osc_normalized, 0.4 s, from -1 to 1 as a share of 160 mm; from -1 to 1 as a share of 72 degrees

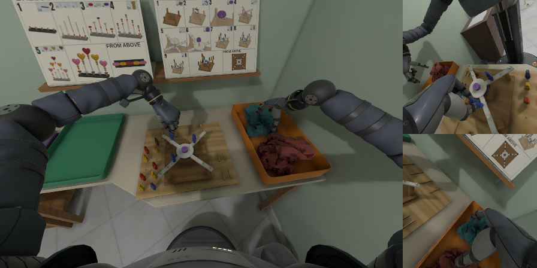R 564 -287 221, 0 1 -100, 95 32 0, 92, tips 15 -7 124, 24 101 125, 6 100 125, -10 40 66, -21 40 60. L 523 133 195, 1 0 -100, 56 83 1, 0, tips 15 -36 124, 16 -56 125, 7 -45 63, -10 -43 56, -22 -42 51. Base. Head 0 49. Camera 128 -2 628, 66 0 -75, 0 -100 0

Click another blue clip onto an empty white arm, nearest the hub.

[0.000, 0.000, 0.000, 0.000, 0.000, 0.000, -0.93, 0.000, 0.000, 0.000, 0.000, 0.000, 0.000, 0.000, 0.000, 0.000, 0.000, 0.000, 0.000, 0.000, 0.000, 0.000, -0.016, -0.040, -0.050, 0.000, 0.006, -0.026, 0.99, 0.000, 0.000, 0.000, 0.000, 0.000, 0.000, 0.000, 0.000, 0.000, 0.000, 0.000, 0.000, 0.000, 0.000, 0.000, 0.000, 0.000, 0.000, 0.000, 0.000]
